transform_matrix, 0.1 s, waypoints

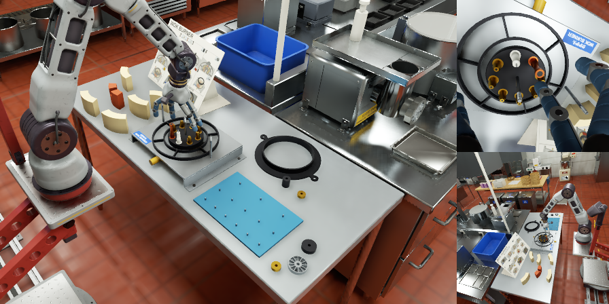R 687 -8 175, -8 16 -98, -40 90 18, 126, tips 19 -95 134, 18 58 147, -18 9 156, -18 -96 134. Base. Camera 31 -988 1012, 52 55 -65, 74 -67 3
matrix: -0.911 -0.404 -0.083 0.687 -0.412 0.898 0.156 -0.008 0.012 0.176 -0.984 0.175; gripper: 0.126; thumb: 0.019 -0.095 0.134; index: 0.018 0.058 0.147; middle: -0.018 0.009 0.156; ring: -0.018 -0.096 0.134
base: 0.000 0.000 0.000

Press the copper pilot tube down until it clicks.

matrix: -0.864 -0.500 -0.054 0.683 -0.503 0.859 0.093 -0.004 -0.001 0.108 -0.994 0.162; thumb: 0.019 -0.096 0.134
